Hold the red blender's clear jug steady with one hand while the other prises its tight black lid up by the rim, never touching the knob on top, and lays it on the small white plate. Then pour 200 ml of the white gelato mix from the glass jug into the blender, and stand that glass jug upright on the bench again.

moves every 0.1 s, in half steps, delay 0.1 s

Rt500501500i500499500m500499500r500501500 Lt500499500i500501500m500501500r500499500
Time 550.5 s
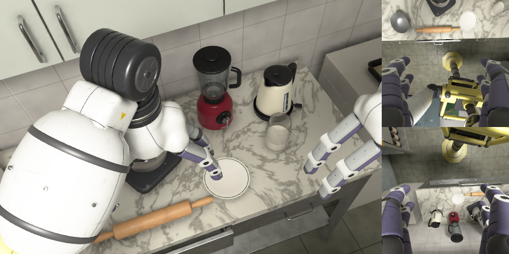C554 R577665339500600500404500472201t529383735i529616735m471616735r471384735e656639273 L468670337500600500596500528202t529617735i529383734m471383734r471617734e420644246

R498504505501500502500t500512500i500488500m500488500r500512500e507504510 L500504504502500499500t500488500i500512500m500512500r500488500
R496512515504498503500e520510523 L501510511504502500500i500512500m500512500r500488500e483508506
R492526533507496505500t500510499i500490499m500490499r500510499e535518541 L502520523511506499500t500490500i500511500m500511500r500489500e462518514
R485538552513494509500t500506499i500490499m500490499r500510499e549524550 L505532538517510498500t500494500i500511500m500511500r500489500e442530524
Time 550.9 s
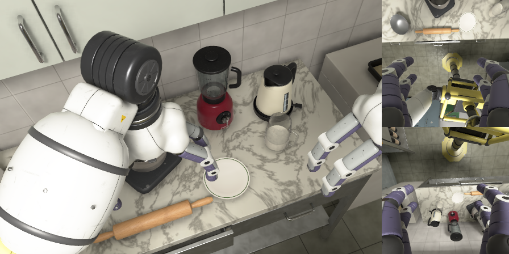C554 R576667341499600502404500471183t529395735i529605735m471605735r471395735e658640275 L468672339500600503596499527184t529605735i529395735m471395735r471605735e419645247

R480550568518492514500t500505500i500489500m500489500r500511500 L506544548521512498500t500495500i500504500m500504500r500496500e425544534
R476558578519490517500t500506500i500488500m500488500r500512500 L506552557525514497500t500495500i500504500m500504500r500496500e412558543
R474562584522490518500t500508500i500495500m500495500r500505500e564532540 L506554562529514495500t500502500i500504500m500504500r500496500e416558534
R473564586525490519500t500508500i500495500m500495500r500505500e571540550 L506558566531516496500t500494502i500519502m500519502r500481502e416562529
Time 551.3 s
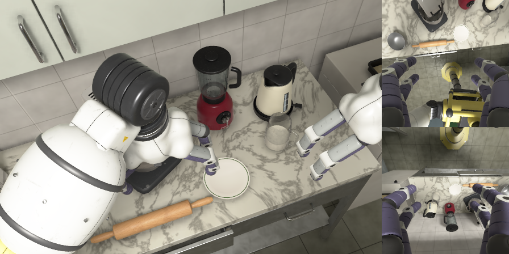C554 R570680359488598516407495464159t529405734i529590734m471590734r471410734e670646286 L470683353501598522599495516170t529599735i529404735m471404735r471596735e401656255

R476564587523488520500t500508500m500497500e570544548 L508560567531516496500t500497500i500502500m500502500r500498500e422562522
R477562585523488520500t500502501i500488501m500488501r500512501e572552556 L507560565530516494500t500499500i500499500m500499500r500501500e424568526
R476564583524490522500t500502500i500498500m500498500r500502500e570554553 L506560564530518494500t500500499i500492499m500492499r500508499e425572525
R473566586526490521500t500504501i500493501m500493501r500507501 L506562568533518495500t500499499i500496499m500496499r500504499
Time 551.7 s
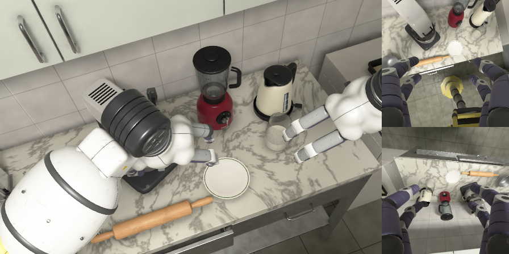C554 R565692376477593529411491456146t529411735i529583735m471583735r471417735e680653296 L471694366505592540600492505163t529597736i529408735m471408735r471592735e390665260

R474566588526488521500t500502500i500504500m500504500r500496500 L506564568533518495500
R475566586523488520500 L508560567533516495500
R478566587523490520500 L507558570531516496500
R477568589526490521500 L506558573529516495500e453556505
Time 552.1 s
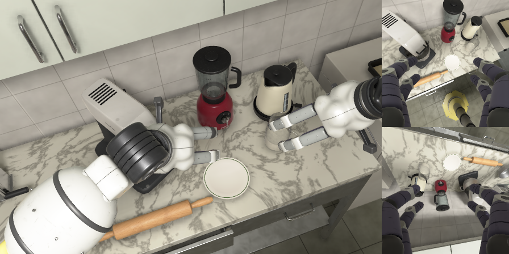C554 R559706395463583541416488447146t529413735i529586735m471586735r471414735e690663305 L473707382512580559599491491164t529595735i529405735m471405735r471595735e378678262

R476568587526490521500 L505554575527516496500e461550508
R475566586523490520500 L507546579525514497500e472544516
R475566586525490519500 L510540584522512496500e482540527
R477570589525488519500 L511534590521510497500e490534534
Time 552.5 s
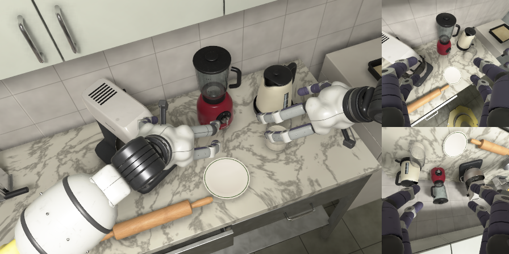C554 R552721417448568552423488438147t529413735i529586735m471586735r471414735e697676315 L476718402521567571597493479164t529595735i529405735m471405735r471595735e371689268

R476568587525488519500 L509530591519508498500e498528537
R477570589526490521500 L510528593519508498500e501526539
R477570589526490521500 L509528596518508496500e505528542
R477568589523490520500 L507528597516508497500e508526543
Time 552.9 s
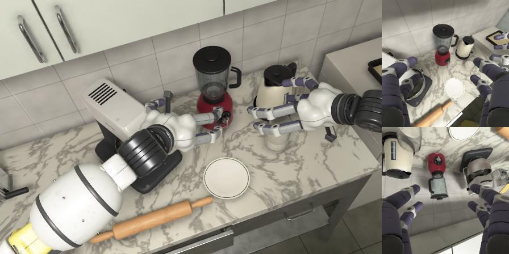C554 R546733433437554556429490430147t529413735i529586735m471586735r471414735e699685323 L478722419525560576596494473164t529595735i529405735m471405735r471595735e372693274

R477570589523492520500 L509528596517508498500
R475570590525492519500 L509526596519506498500
R476566583524490517500e486576554 L507524588519506498500
R480556574521492516500e497600557 L505522575517506498500e510522535
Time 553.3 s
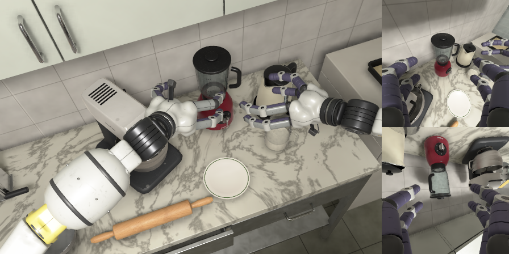C554 R540747452427536558436494424147t529413735i529586735m471586735r471414735e697698334 L480728440530552580594496467164t529595735i529405735m471405735r471595735e375698285

R485548565519494515500e508626558 L506518564514504497500
R485542565518494514500e508652563 L507514561513504498500
R485550570517494512500e501658557 L506518564511504499500
R486544558515496513500e499632543 L504516554511504499500
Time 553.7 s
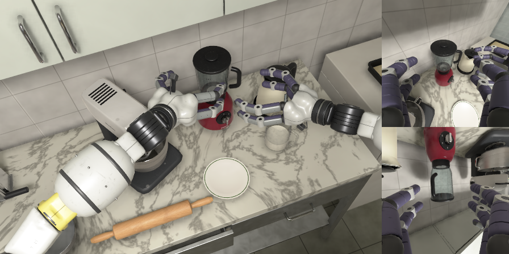C554 R535756466421522557441498419147t529413735i529586735m471586735r471414735e694717345 L482731454534545583593499463164t529595735i529405735m471405735r471595735e378702293

R491532540510498511500e497606530 L501512535508502498500
R495512522508500507500e502582521 L498502514
hold
L499502503
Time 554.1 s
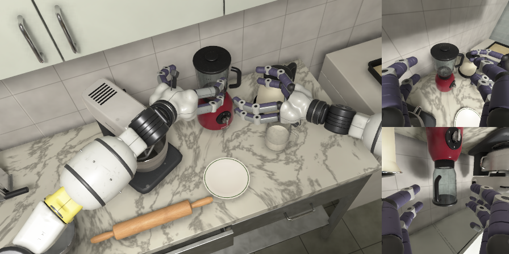C554 R533761473419515556443501418147t529413735i529586735m471586735r471414735e692733351 L483733461535542584592500461164t529595735i529405735m471405735r471595735e380705297

R500500500 L502498499502500499500
R498500501499500503500 L500498500
hold
hold
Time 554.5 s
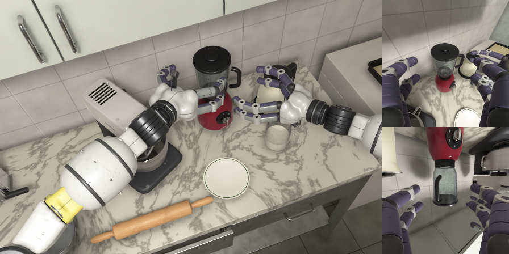C554 R533762473419514557443500418147t529413735i529586735m471586735r471414735e693735352 L483733461535541584592500461164t529595735i529405735m471405735r471595735e380705298

hold
hold
R492502506 L504500509
R482504513 L508502521
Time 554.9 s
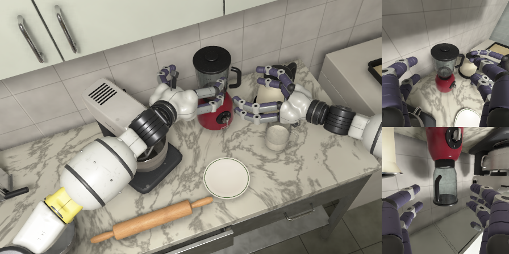C554 R533762474419514557443500418147t529413735i529586735m471586735r471414735e692736352 L483733461535541584592500461164t529595735i529405735m471405735r471595735e380705298

R467508523 L514504538
R454510533 L519506553
R436512542 L527506569
R427516551 L530506581e561506557
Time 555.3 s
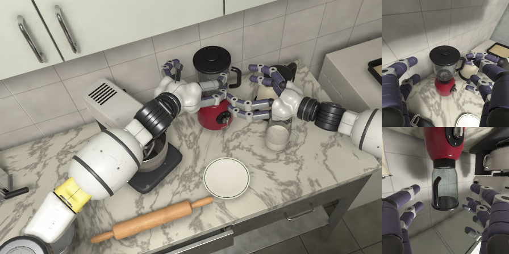C554 R523764480418514556444499417147t529413735i529586735m471586735r471414735e680734356 L487734472536541584592500461164t529595735i529405735m471405735r471595735e388706306

R422516554 L533506586e567508561
R423516553 L532506584e566514559
R432512547 L528504575
R440510542 L523504566
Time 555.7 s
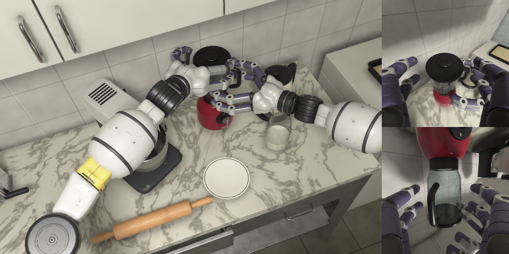C554 R509767490417514555445499417147t529413735i529586735m471586735r471414735e661731360 L494735488536542583592499460164t529595735i529405735m471405735r471595735e399708317

R454506533 L517502549
R465502524 L513500536
R477502518 L510498524
R487500511502504499500 L503500516
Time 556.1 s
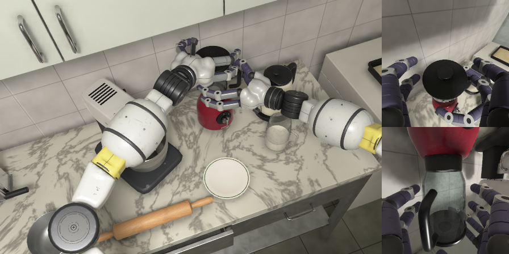C554 R500768496418514555444499417147t529413735i529586735m471586735r471414735e644731361 L498735498536542583592499461164t529595735i529405735m471405735r471595735e409712325

R495502504
hold
hold
hold
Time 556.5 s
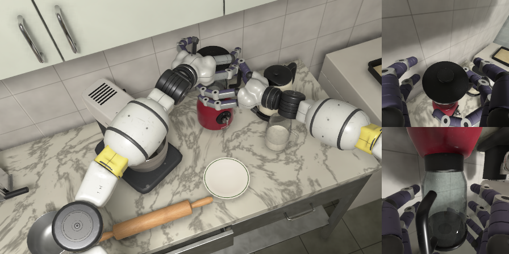C554 R499768497419514556443500418147t529413735i529586735m471586735r471414735e642732361 L498735499535541584592500461164t529595735i529405735m471405735r471595735e411713326

R502500504t500508500i500495500m500495500r500505500 Lt500492500i500506500m500506500r500494500
R503500505t500514500i500489500m500489500r500511500 Lt500486500i500512500m500512500r500488500
Ri500489500m500489500r500511500 Li500512500m500512500r500488500
Ri500489500m500489500r500511500 Li500512500m500512500r500488500
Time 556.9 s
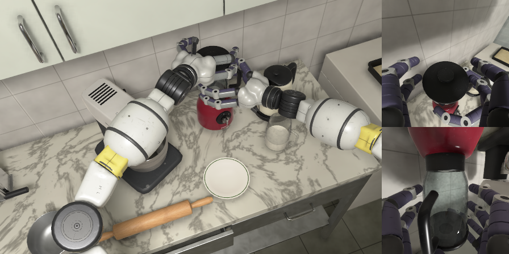C554 R499768498419514557443500418125t529426735i529577735m471577735r471423735e641732361 L498735499535541584592500461141t529582735i529416735m471416735r471585734e411713326

Rt500502500i500490500m500501500r500511500 L500498500t500498500i500511500m500511500r500501500
Rt500492500i500500499m500500499r500500499 L500496500t500497500i500505500m500499500r500501500
Rt500502500i500487500m500486500r500514500 L500492500t500494500i500504500m500499500
Rt500514499i500472498m500470498r500529498 L500490500t500502500i500504500m500505500r500495500
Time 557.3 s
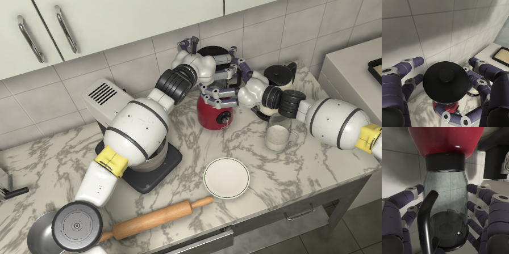C554 R499768498419514557443500418125t529423735i529574735m471576734r471424735e641732361 L498735499535541584592500461129t529579735i529424735m471417734r471587734e411713326

Rt500525498i500460495m500460495r500541495 L500488500t500496500i500516499m500519500r500482501
Rt500521498i500463495m500462495r500542495 L500488500t500486500i500529498m500533499r500468500
L500480500t500477499i500535495m500542497r500457498
L501474497t500483499i500524496
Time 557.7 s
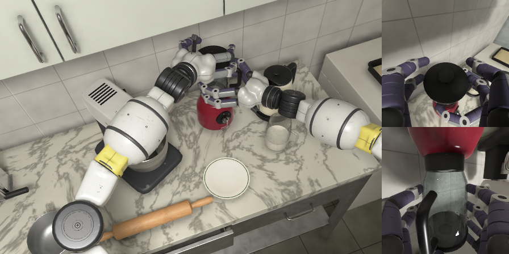C554 R499768498419514557443500418117t529427735i529570735m471572734r471424734e641732361 L498733500535541584592500461095t529568735i529447733m471420734r471585734e411713326

L501474497t500510500i500473502m500507500r500487500
L499486498m500508500r500485500
L498496501m500510500r500483500
Li500491500m500513500r500481500
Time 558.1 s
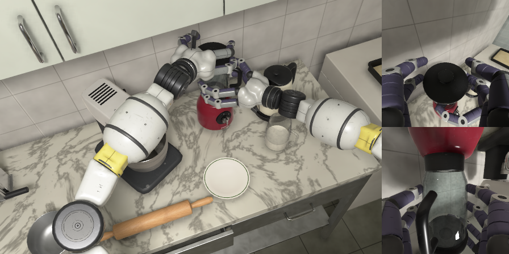C554 R499768498419514557443500418117t529427735i529570735m471572734r471424734e641732361 L498729499535541584592500461118t529573734i529429734m471417734r471584734e412711326

L500500500m500516500r500480500
Lm500518500r500478500
Lm500520501r500477500
Lm500522500r500475499
Lm500524500r500474499
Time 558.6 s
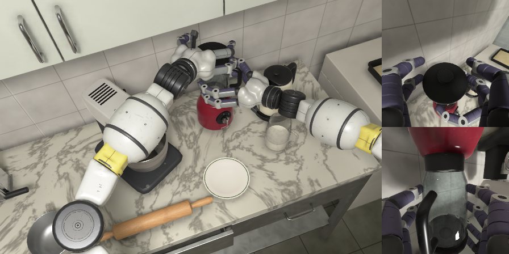C554 R499768498419514557443500418117t529427735i529570735m471572734r471424734e641732361 L498729499535541584592500461121t529573734i529427734m471417734r471582734e412711326

Lm500526500r500472499
Lm500528500r500471499
Lm500530500r500469499
Lm500531500r500467499
Lm500533499r500466499
Lm500535499r500464498
Lm500537499r500463498
Lm500539498r500461498
Lm500540498r500460498
Lm500542498r500458497
Lm500544497r500456497
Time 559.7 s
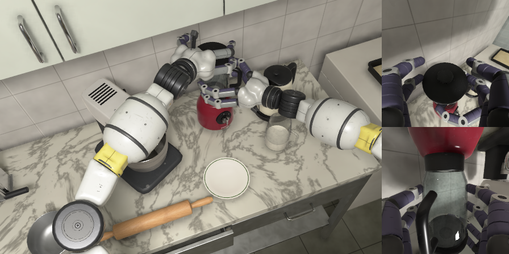C554 R499768498419514557443500418117t529427735i529570735m471572734r471424734e641732361 L498729499535541584592500461121t529573734i529427734m471417734r471582734e412711326

Lm500546497r500455497
Lm500547496r500453496
Lm500549496r500452496
Lm500551495r500450495
Lm500552495r500449495
Lm500554495r500447495
Lm500555494r500446494
Lm500557493r500444493
Lm500558493r500442493
Lm500559492r500441493
Lr500441492
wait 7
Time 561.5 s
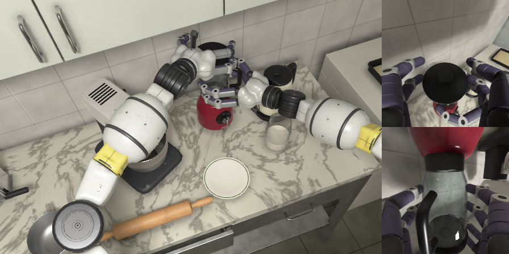C554 R499768498419514557443500418117t529427735i529570735m471572734r471424734e641732361 L498729499535541584592500461121t529573734i529427734m471418734r471582734e412711326

hold
hold
hold
hold
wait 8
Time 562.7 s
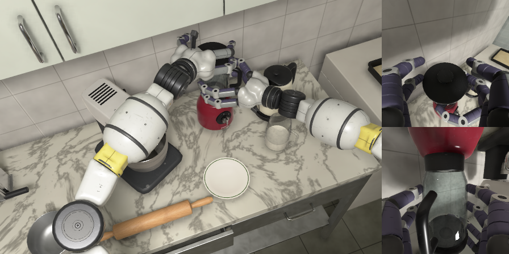C554 R499768498419514557443500418117t529427735i529570735m471572734r471424734e641732361 L498729499535541584592500461121t529573734i529427734m471418734r471582734e412711326

hold
Rt500518499i500467496m500467496r500538496 L500494500
Rt500508500i500485499m500485500r500517500 L500488500
Rt500499500i500501500m500501500r500499500
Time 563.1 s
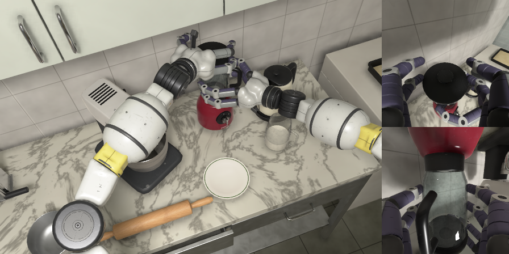C554 R499768498419514557443500418118t529426735i529570735m471572734r471424734e641732361 L498728499535541584592500461121t529573734i529427734m471418734r471582734e412711326

Rt500497500i500502500m500502500r500498500 L501496497
Rt500496500i500504500m500504500r500496500 L502500490
R502500499t500489500i500515500m500513500r500489500 L502500481
R508498494i500515500r500489500 L502498463e477476476
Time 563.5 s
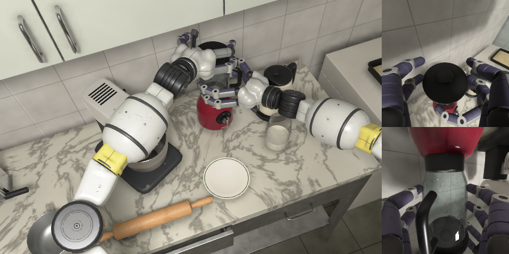C554 R499768498419514557443500418132t529419735i529577735m471579735r471417735e641732361 L498727497535541584592500462121t529573734i529427734m471418734r471582734e411710325

R519496489t500494500i500509500m500507500r500496500 L507496446
R539494474t500499500r500502500 L509494427
R555494462 L510496415
R574494451 L510498411
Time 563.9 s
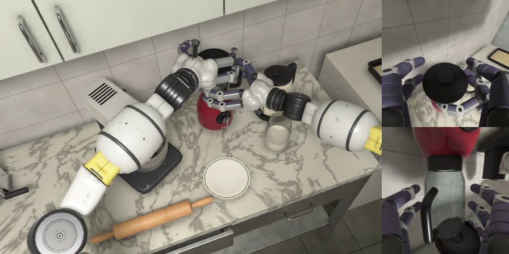C554 R507767493420514558442501419146t529414735i529586735m471586735r471414735e655733361 L500727483535539585593500462121t529573734i529427734m471418734r471582734e402703315

R583494442 L511502412e459474453
R588492435498498501500 L510510415e462478454
R587492431 L511520417
R579496430497498499500 L509540422
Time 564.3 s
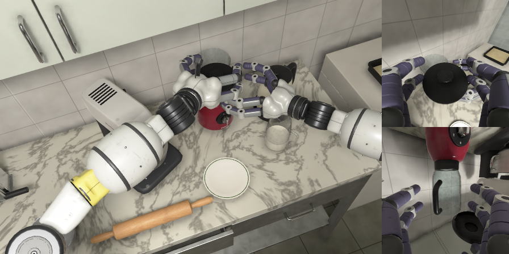C554 R524765482421515559440501420146t529414735i529586735m471586735r471414735e677740358 L502728466535539585593500462121t529573734i529427734m471418734r471582734e395698307

R577500429495500498500 L507558428
R576498427494502496500e596500455 L508574429
R579496424494504496500e594490450 L508582429
R576496423494504496500 L509586431e465534488
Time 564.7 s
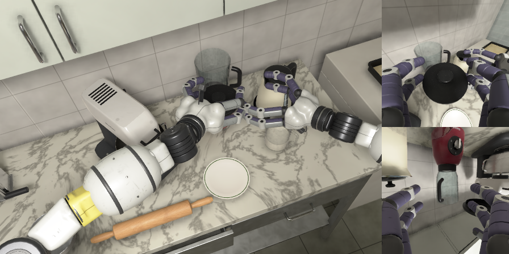C554 R545763465425519563436500423146t529414735i529586735m471586735r471414735e706748347 L503743448535539585592500462121t529573734i529427734m471418734r471582734e383704301

R574500428493504495500 L508586434e469536491
R576506432493504495500 L508592434e471540494
R570514435493506495500 L508588434e471542496
R560534444492506493500 L508588434e474544497
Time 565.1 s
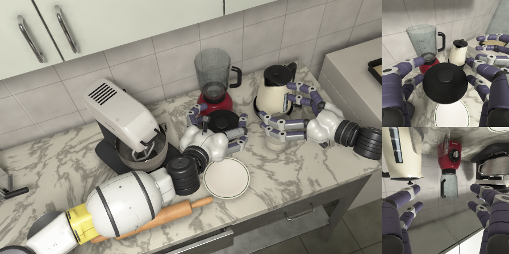C554 R560763452429523566432499427146t529414735i529586735m471586735r471414735e720748338 L505759435535539585592500462121t529573734i529427734m471418734r471582734e378711299

R551556453491508491500 L508590434e478546500
R540578463492508493500 L506588444e481548502
R533594468492508493500 L506588453e486550507
R532604474490510494500 L503590470e490552512
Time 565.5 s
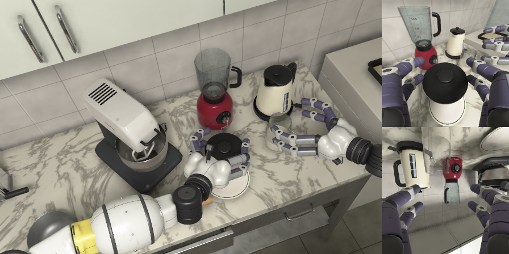C554 R571779441436531570426499433146t529414735i529586735m471586735r471414735e731754329 L506780420535540585592500462121t529573734i529427734m471418734r471582734e372725299

R528602475490510494500 L503590483e494554516
R527604473492512493500 L501592493e500552518
R527600473492510493500 L499588498e502552517
R525590474492510493500e508560489 L500578500e501550515
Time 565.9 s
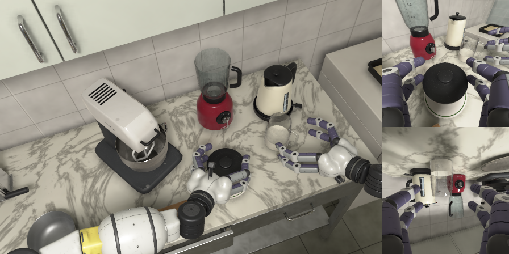C554 R577799436443537573421499438146t529414735i529586735m471586735r471414735e733762327 L507797418535540585592500462121t529573734i529427734m471418734r471582734e371734302

R523574480493508495500e505572488 L500566500e503546514
R515556486496506495500e502560490 L500546500e502530508
R510534493498504496500e501540493 L500528500
R503514496e499516498 L499512498
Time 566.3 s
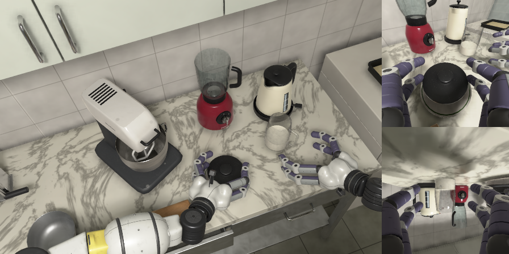C554 R582813433448541575418500443146t529414735i529586735m471586735r471414735e735775324 L507809418535540584592500461121t529573734i529427734m471418734r471582734e371744305

R501506497
hold
hold
L500500500
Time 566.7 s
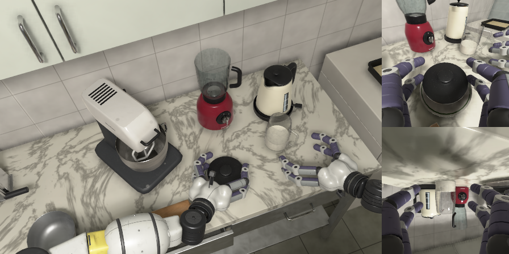C554 R582814432448542575418500443146t529414735i529586735m471586735r471414735e735777324 L506810418535541584592500461121t529573734i529427734m471418734r471582734e371745305

hold
hold
hold
hold
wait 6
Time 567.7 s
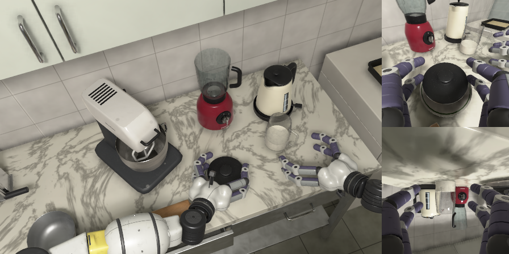C554 R582814432448542575418500443146t529414735i529586735m471586735r471414735e735777324 L506811418535541584592500461121t529573734i529427734m471418734r471582734e371744305

hold
hold
hold
hold
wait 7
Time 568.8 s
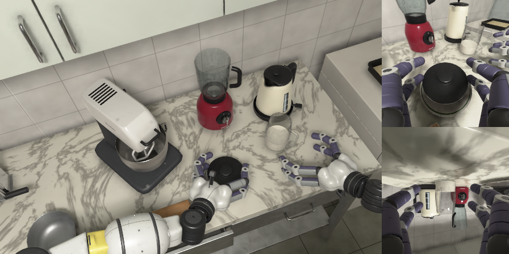C554 R582814432448542575418500443146t529414735i529586735m471586735r471414735e735777324 L506811418535541584592500461121t529573734i529427734m471418734r471582734e371744305

hold
hold
hold
hold
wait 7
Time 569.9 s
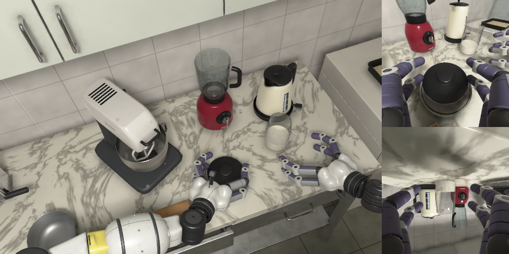C554 R582814432448542575418500443146t529414735i529586735m471586735r471414735e735777324 L506811418535541584592500461121t529573734i529427734m471418734r471582734e371744305

hold
hold
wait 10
R495500507t500503500i500498500m500498500r500502500 L500504500t500506500i500494500m500554494r500446494
R486502518t500506500i500496500m500495500r500505500e484520512 L502510499t500507500i500493500m500553495r500447495
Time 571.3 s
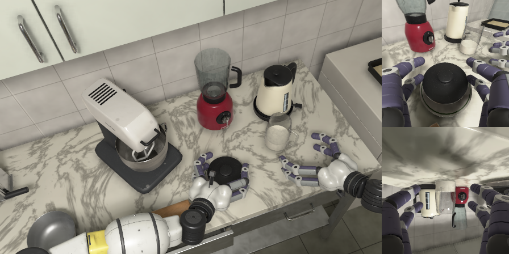C554 R582814432448542575418500443146t529414735i529586735m471586735r471414735e734777325 L506811418535541584592500461121t529574734i529427734m471418734r471582734e371745305

R475504535t500505500r500505500e469534524 L503518496t500505500e496534502
R466508550i500496500e458528534 L501524497e493558499
R456508561t500504500i500491500m500491500r500509500e449514542 L499524498e490566494
R451506568t500501500i500498500m500499500r500501500e443508548 L499516498e489560496
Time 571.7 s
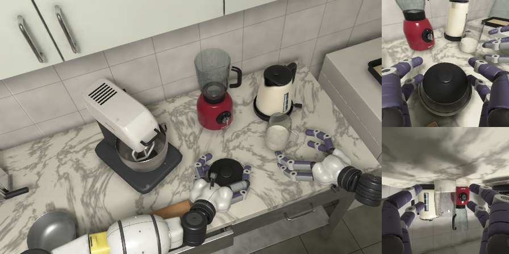C554 R577815439448543574418500443137t529419735i529582735m471581735r471419735e729782329 L507814417535541584592500462133t529580734i529421734m471418734r471582734e371751306

R454506565t500506500i500489500m500488500r500512500e444506545 L499514498e492550493
R460506555t500498500i500503500m500503500r500497500e472504525 L498510501e494540492
R471504541e461506526 L498506501e494530496
R479500530m500507500r500493500 L499504498e498518496
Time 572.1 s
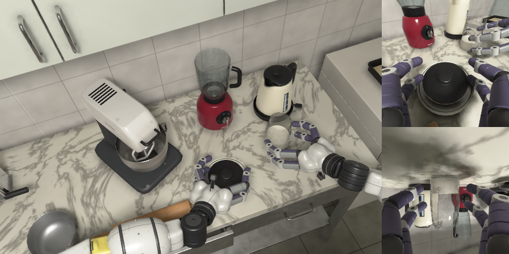C554 R567817454448542574418500442129t529422735i529576735m471576735r471424735e715782340 L507817417535541584592500461134t529580734i529421734m471418734r471582734e369762304

R487502520500502500500 Le498516496
R492500511
R498496505
L502504499
